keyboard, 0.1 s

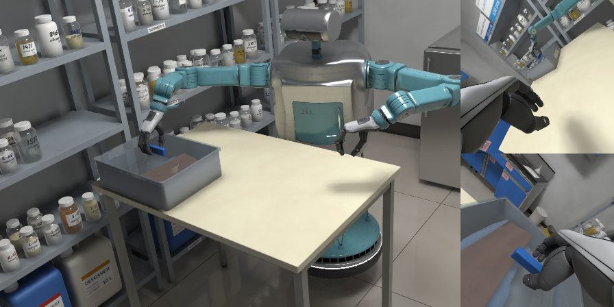R -371 816 1771, -1 100 -1, -66 -1 -75, 40, tips 15 20 124, 21 75 125, 4 75 125. L 293 811 1580, -30 95 3, 95 31 -9, 22, tips 15 -28 125, 21 -65 125, 4 -66 125. Base. Camera 953, -5 44 90, 99 12 0

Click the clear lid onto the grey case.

R> r2 z4 middle 0 2 0 L> x1
